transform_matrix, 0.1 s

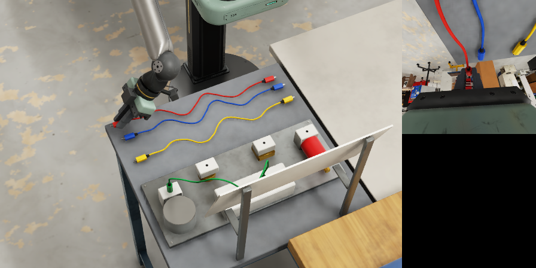R 447 -517 46, -1 -65 -76, 100 -4 3, 14. Camera 1527 -732 1566, -52 22 -83, 40 92 0
matrix: 0.051 0.999 -0.009 0.447 0.755 -0.045 -0.654 -0.517 -0.653 0.026 -0.756 0.046; gripper: 0.014

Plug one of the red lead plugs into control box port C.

matrix: 0.161 0.987 0.003 0.449 0.790 -0.127 -0.600 -0.527 -0.592 0.100 -0.800 0.070; gripper: 0.000
